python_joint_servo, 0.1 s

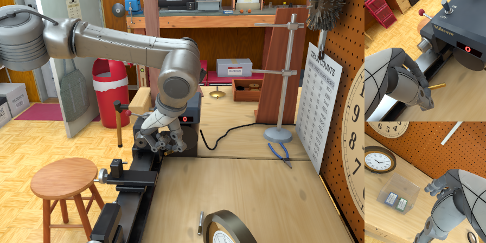R joints 116 37 -65 100 -95 99 -92, 482 68 1163, 0 0 -100, 100 0 0, 104, tips 9 -10 133, 25 112 135, 7 113 135, -11 113 131. L joints 88 77 -100 60 -86 98 -18, 604 604 929, 29 11 -95, 92 -32 24, 0, tips 18 -43 122, 20 -59 123, 7 -48 68, -11 -47 60. Torso joints 626. Camera 739 -9 1328, -16 88 -45, 99 16 -3
right.servo_j([2.033, 0.653, -1.140, 1.753, -1.652, 1.722, -1.610])
right.gripper.move(0.104)
right.move_thumb(0.009, -0.010, 0.133)
right.move_index(0.025, 0.112, 0.135)
right.move_middle(0.007, 0.113, 0.135)
right.move_ring(-0.011, 0.113, 0.131)
left.servo_j([1.535, 1.346, -1.747, 1.041, -1.492, 1.705, -0.308])
left.gripper.move(0.000)
left.move_thumb(0.018, -0.043, 0.122)
left.move_index(0.020, -0.059, 0.123)
left.move_middle(0.007, -0.048, 0.068)
left.move_ring(-0.011, -0.047, 0.060)
torso.move(0.626)

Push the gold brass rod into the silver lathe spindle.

left.servo_j([1.521, 1.392, -1.737, 1.053, -1.423, 1.775, -0.211])
left.move_thumb(0.019, -0.053, 0.117)
left.move_index(0.021, -0.050, 0.118)
left.move_ring(-0.011, -0.047, 0.061)
